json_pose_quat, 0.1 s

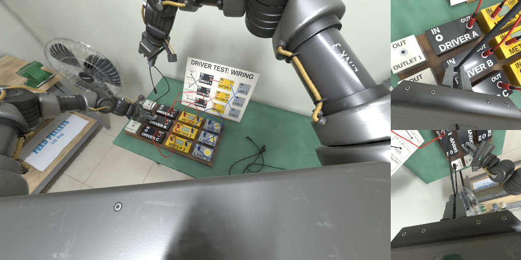R 648 130 388, 31 39 -87, -80 60 -1, 3. L 598 213 68, 24 -50 -83, -90 -43 0, 12. Base. Camera 120 -5 728, 48 -5 -87, -9 -100 0
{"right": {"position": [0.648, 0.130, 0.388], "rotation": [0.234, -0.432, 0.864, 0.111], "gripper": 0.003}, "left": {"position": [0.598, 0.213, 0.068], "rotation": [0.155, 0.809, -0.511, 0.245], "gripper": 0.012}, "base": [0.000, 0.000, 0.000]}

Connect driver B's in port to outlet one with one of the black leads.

{"right": {"gripper": 0.000}, "left": {"position": [0.597, 0.214, 0.070], "rotation": [0.155, 0.809, -0.512, 0.244], "gripper": 0.022}}
